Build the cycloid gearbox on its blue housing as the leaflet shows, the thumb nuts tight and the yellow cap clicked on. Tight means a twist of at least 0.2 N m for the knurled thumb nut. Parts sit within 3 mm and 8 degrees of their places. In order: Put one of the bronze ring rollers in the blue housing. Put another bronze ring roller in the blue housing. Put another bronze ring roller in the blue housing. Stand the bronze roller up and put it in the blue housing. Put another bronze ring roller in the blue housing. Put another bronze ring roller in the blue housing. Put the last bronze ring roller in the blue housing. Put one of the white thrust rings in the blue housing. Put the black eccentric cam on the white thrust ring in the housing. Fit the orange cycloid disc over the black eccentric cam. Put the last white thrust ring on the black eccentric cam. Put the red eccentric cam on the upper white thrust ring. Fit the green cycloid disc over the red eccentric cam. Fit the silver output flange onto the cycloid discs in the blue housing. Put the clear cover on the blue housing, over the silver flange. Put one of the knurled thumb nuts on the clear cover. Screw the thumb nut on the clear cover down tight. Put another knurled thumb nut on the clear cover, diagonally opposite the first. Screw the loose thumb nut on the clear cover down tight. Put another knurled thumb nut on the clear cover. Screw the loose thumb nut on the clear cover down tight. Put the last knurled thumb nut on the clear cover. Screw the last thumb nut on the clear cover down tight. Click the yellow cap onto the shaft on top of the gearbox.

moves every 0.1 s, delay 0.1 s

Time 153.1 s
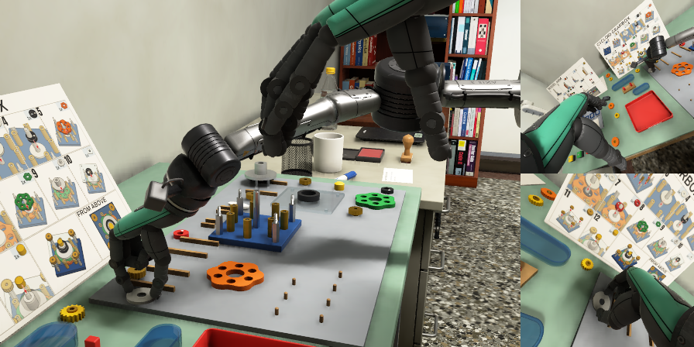C515 R459591437500600500407500538016t515523625i515566626m507544574r490540566l479539560e554528473 L518520358500600500598500479096t515512623i521394624m504394625r487393622l472396602e572521292

Ri500494500
Ri500497500
Rt501506499i501495499l500500499
Rt501511498i502491497m500500497r500500497l500500497
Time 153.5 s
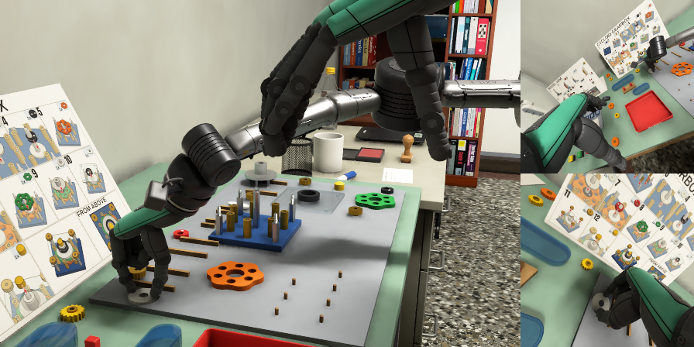C515 R459591437500600500407500538014t515523625i515562626m507544574r490540566l479539560e554528473 L518520358500600500598500479096t515512623i521394624m504394625r487393622l472396602e572521292

Rt501516496i502487495
Rm500500497r500500497l501500497
Rm500500497r500500497l501501498
Rm500500497r500500497l501501498
Rm500500497r500500497l500500498
